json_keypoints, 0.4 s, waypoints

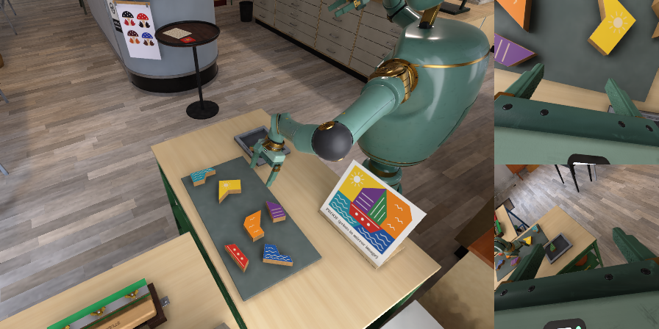R 417 -129 479, 65 58 -50, 61 -79 -12, 110. L 331 487 84, 14 34 -93, 93 -37 0, 100. Base. Camera -84 1096 849, 44 -56 -70, -79 -61 -1
{"right": {"points": [338.8, -198.2, 539.2, 377.2, -77.9, 487.2, 456.2, -180.1, 471.8]}, "left": {"points": [314.5, 446.0, 195.7, 386.9, 464.7, 84.3, 275.5, 509.4, 84.1]}, "base": [0.0, 0.0, 0.000]}

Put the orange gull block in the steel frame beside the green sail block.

{"right": {"points": [338.9, -198.1, 539.2, 377.4, -78.0, 487.1, 456.2, -180.2, 471.8]}, "left": {"points": [247.9, 615.0, 189.7, 307.8, 598.8, 70.7, 196.4, 643.7, 69.1]}, "base": [0.0, 0.1, 0.000]}
